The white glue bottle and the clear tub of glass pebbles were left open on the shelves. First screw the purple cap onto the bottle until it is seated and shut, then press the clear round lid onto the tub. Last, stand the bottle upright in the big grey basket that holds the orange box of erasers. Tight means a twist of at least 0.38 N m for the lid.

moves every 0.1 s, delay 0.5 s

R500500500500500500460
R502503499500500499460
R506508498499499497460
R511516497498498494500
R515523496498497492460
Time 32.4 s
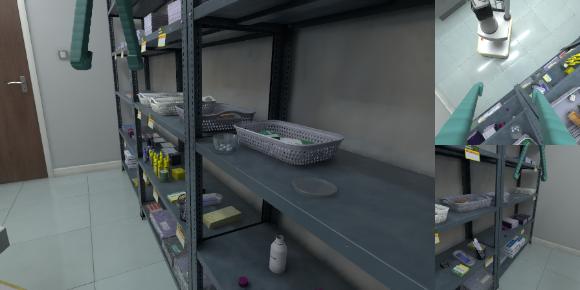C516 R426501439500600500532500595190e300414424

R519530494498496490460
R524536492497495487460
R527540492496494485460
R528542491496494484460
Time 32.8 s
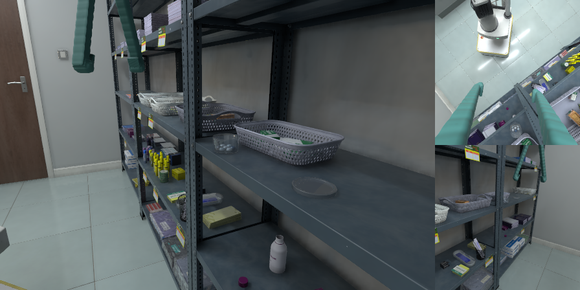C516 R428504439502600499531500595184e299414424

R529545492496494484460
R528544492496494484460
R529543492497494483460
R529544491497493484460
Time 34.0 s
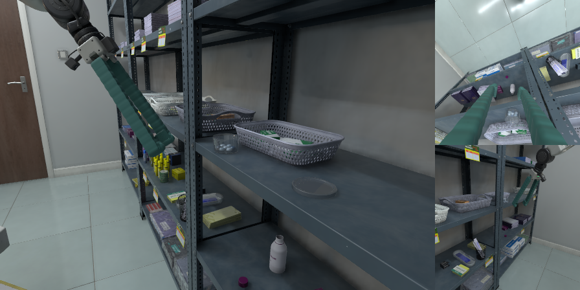C516 R460552429554584494508502600081e286411422

R528541489503488490500
R526539489503488490500
R524537490503489491500
R523534491503490491500
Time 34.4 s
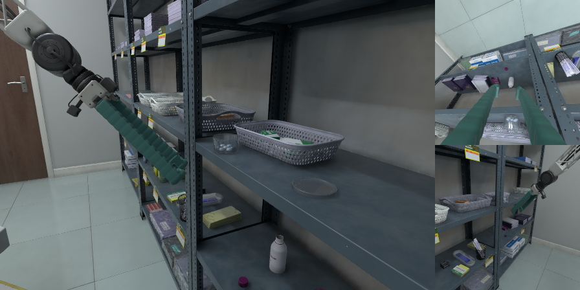C516 R473572425571571502494502600066e298413420

R521533491504489492500
R520532491504489492500
R520531491504490492500
R520530492504490492500
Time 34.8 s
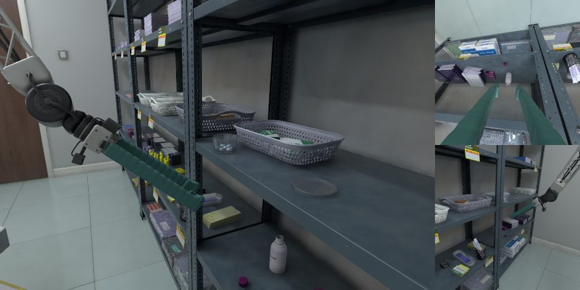C516 R484589421578560517478501598066e323420413

R518530492504490492500
R518530492504490492500
R518530492505490492500
R517528491505490492500
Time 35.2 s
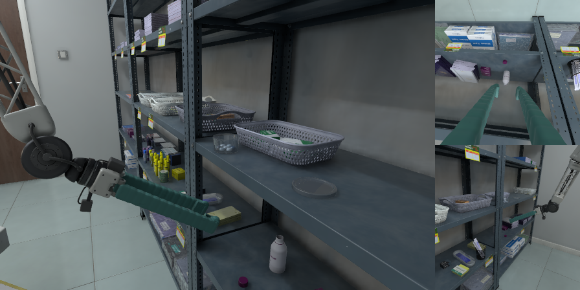C516 R492601418580552531465499594066e348433399

R516526492504491492500
R513521494503493493500
R510516496503495495500
R505508498502498497500
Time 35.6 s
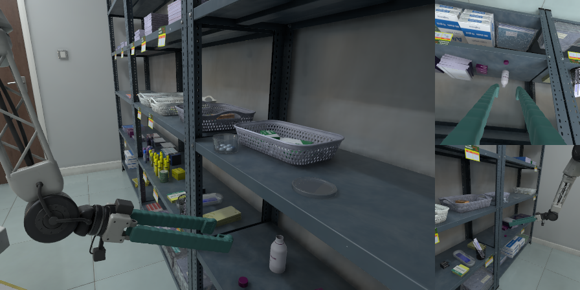C516 R501615414579540547450499586066e370451383

hold
hold
R500500500
hold
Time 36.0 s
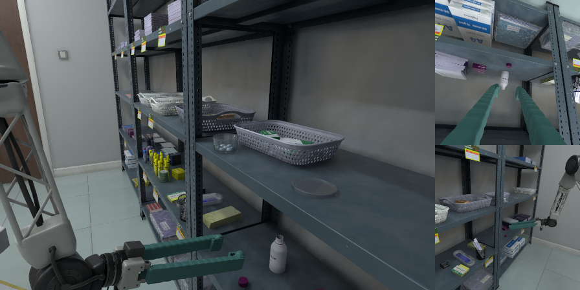C516 R507625411576531558440499580066e386471368

R501502500500500500486
R503507502
R505513504
R508519506
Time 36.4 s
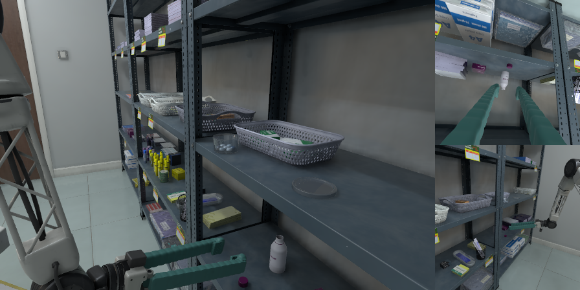C516 R508627411575528560438500579066e389476365

R511525507
R513532509
R514535510
R514535509
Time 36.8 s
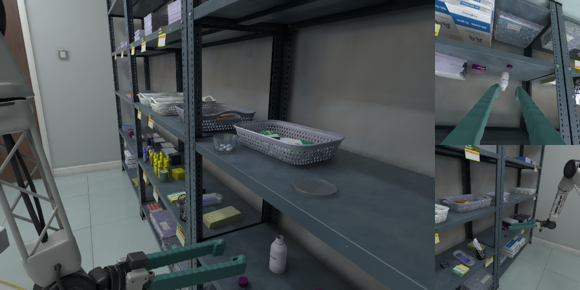C516 R509629411575528560438500579060e390477365

R513530509
R512524508
R509518508
R507512505
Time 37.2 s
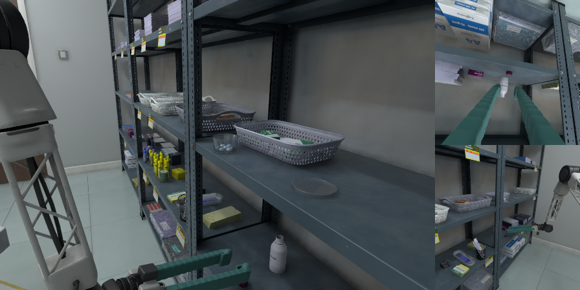C516 R514640415575528560438499578052e397487365

R505508504
R503504502
hold
hold
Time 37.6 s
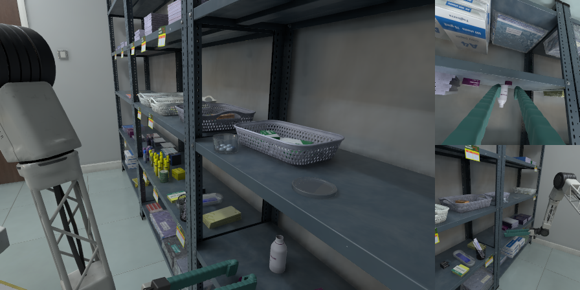C516 R519652419575527560438499578052e406499367

hold
R499499500500500500460
R500499500500500500460
R500500500500500500460
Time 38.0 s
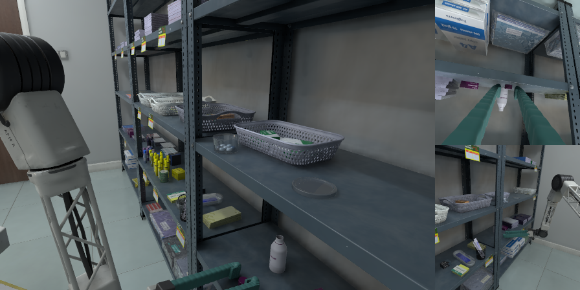C516 R521655420575528560438500579052e409502368

hold
R500500500500500500460
R500499500500500500460
R500500500500500500466
hold
R500500500
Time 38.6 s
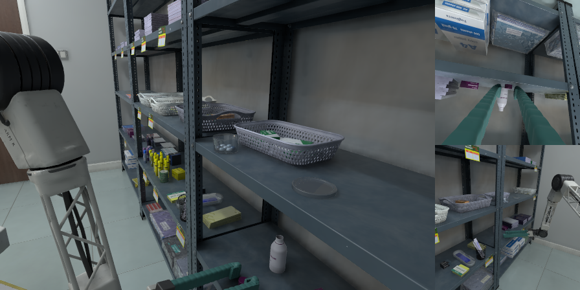C516 R521655420575528559438500579047e408502368

hold
R500497500
R501490501500499499500
R503481502500497499500
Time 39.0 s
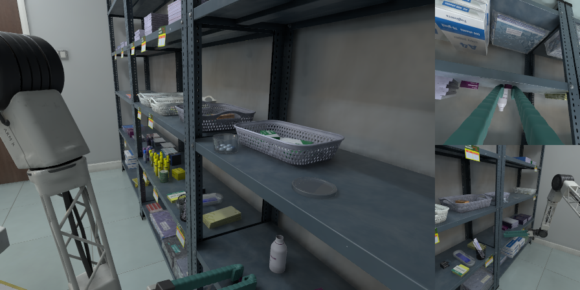C516 R521655420575528559438500579028e408502368

R507472502501495499500
R511465503503492499500
R516461506504487498500
R519460507505483497500
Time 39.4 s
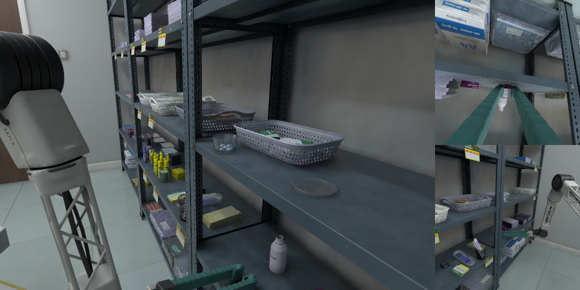C516 R521654420575528560438500579028e408502368

R520464507506482496500
R520468507507482495500
R521471509507482495500
R522475510507483495500
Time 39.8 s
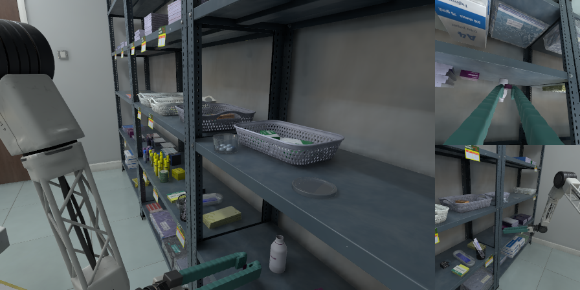C516 R524642421570525567431499573028e405497368

R524482513507484496500
R526489515507487496500
R526496515507490496500
R523499514507493496500
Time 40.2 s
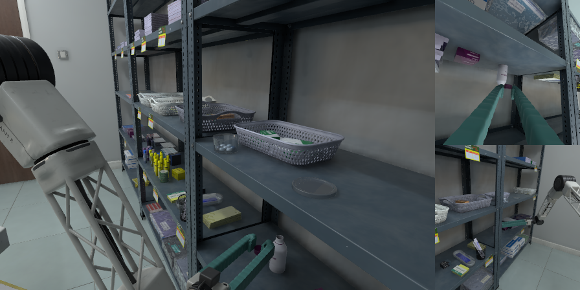C516 R533627424550518585414498551028e407503363

R517502511506495497500
R511501508505497498500
R506500504
R502500502
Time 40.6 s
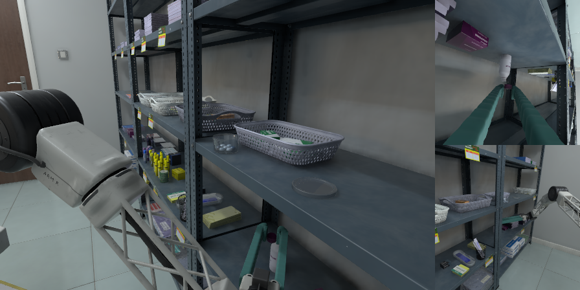C516 R543621429527512595404499528028e417525362

hold
hold
R500503502
R500506503
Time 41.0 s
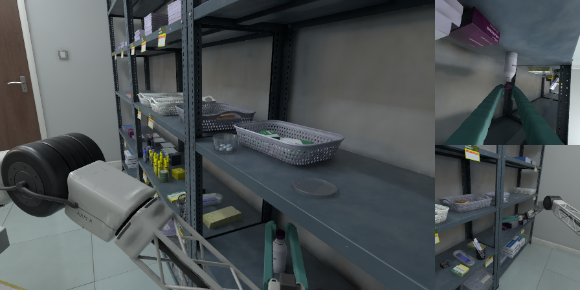C516 R549621433519506598402500519028e425546364

R500507503
R500505502
R501503503
R501502504
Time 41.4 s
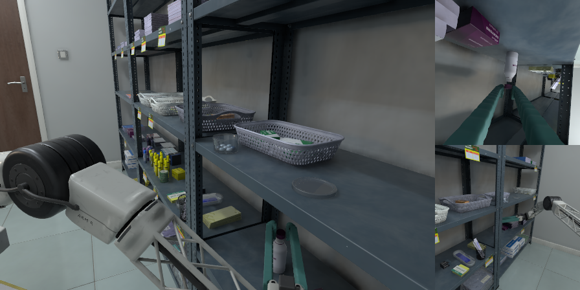C516 R550621433520505598402500520028e425547364

R501501504
R500500504
R500499504499500500500
R501499504497500501500
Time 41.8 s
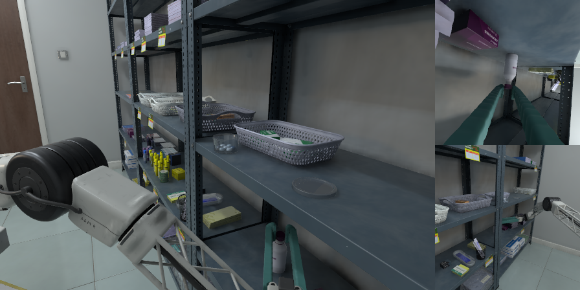C516 R550624435520505598402500520028e426549365

R501500503492500502500
R501501503489500502500
R500501503487500502500
R501502503487500503500
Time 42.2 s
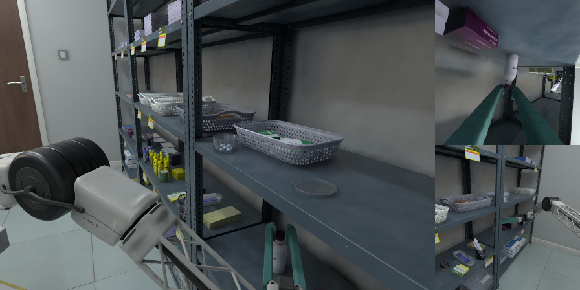C516 R550624436520505598402500520028e426549366

R500502502490500502500
R500503501494500501500
R500504499497500501500
R500504498
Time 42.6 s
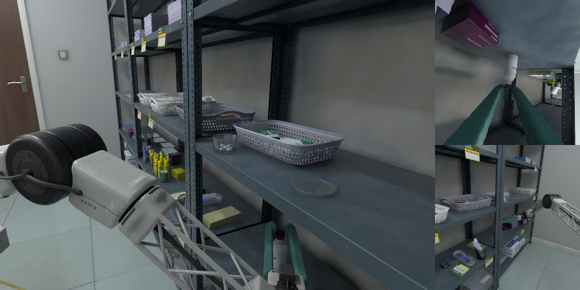C516 R551625438520515597402500520028e425542368

R500503499
R500503499
R500503499
hold
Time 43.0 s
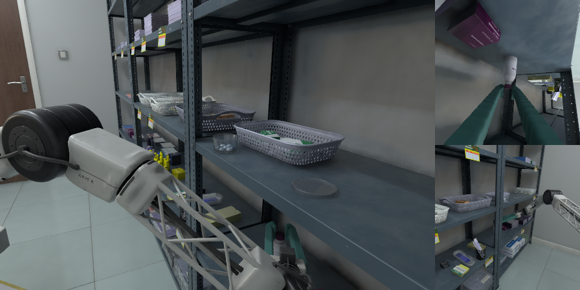C516 R550626438520527594402500520028e423533371

hold
hold
R500505500
R500508500499501500500
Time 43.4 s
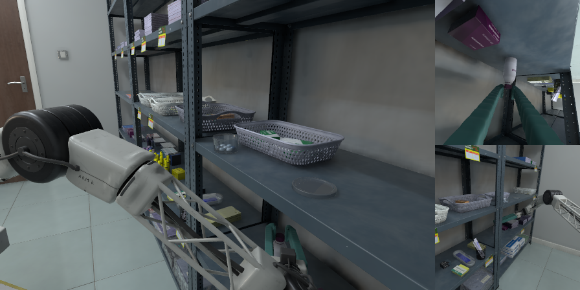C516 R550627438519528594402500520028e423533371

R500509500499505500500
R501510501498509500500
R501510501498514500500
R501510501498517500500
R500510501498519500500
R501510501498519501500
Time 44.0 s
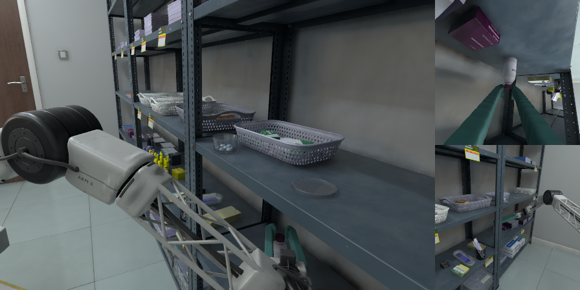C516 R550627437520527594402500521028e423534370

R501510501498519502500
R501510500498519502500
R500510501499519502500
R500510501499519502500
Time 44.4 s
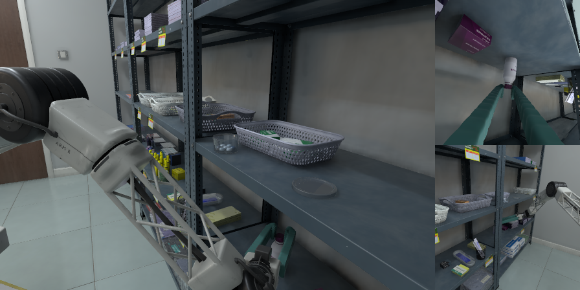C516 R551627437541527587409500543028e417516372

R501510501499520502500
R501510501499520502500
R500510500499520503500
R501510500500520503500
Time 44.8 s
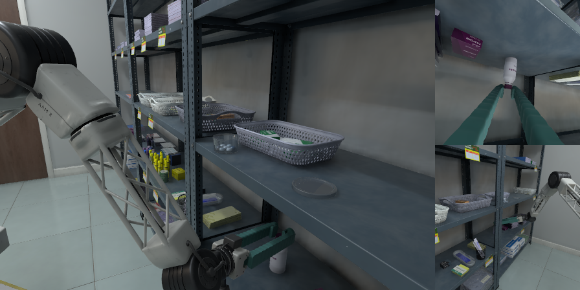C516 R551627437564527572425500566028e409498379

R501511501500520502500
R500511500500520502500
R500511500500521502500
R500511500500521502500
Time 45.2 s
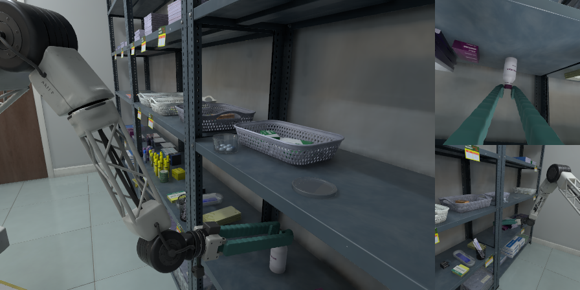C516 R551627437582526551447501585028e405487392

R500511500500522502500
R500511500500521502500
R499509500500518502500
R499507500501514501500
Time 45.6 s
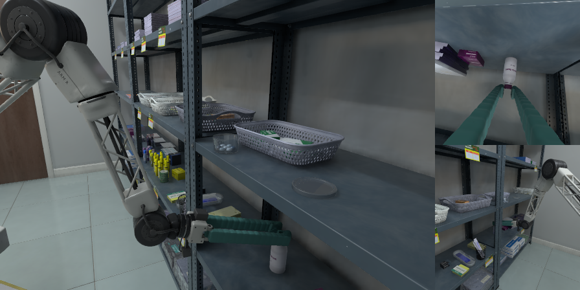C516 R551627437593527527472500596028e403481409

R499504500501508501500
R499501500501503501515
R500500500
hold
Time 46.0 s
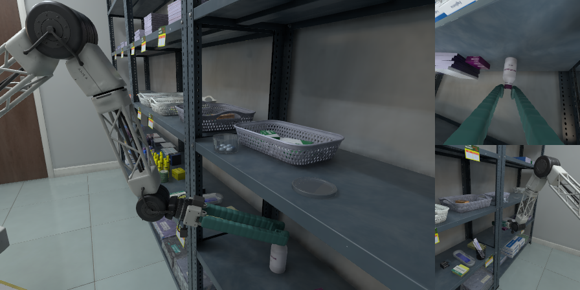C516 R552627436596527503497501600028e402479430

hold
hold
hold
hold
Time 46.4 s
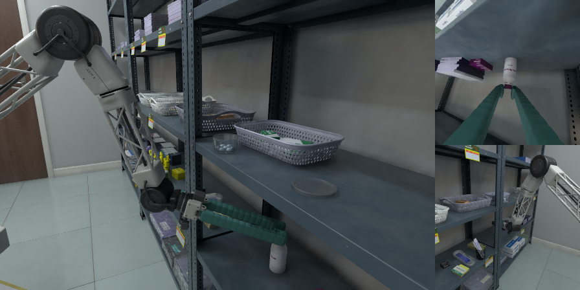C516 R551627436596527490510501600028e401480439

R500500500
hold
R500500500500494499500
R500500499500488499500
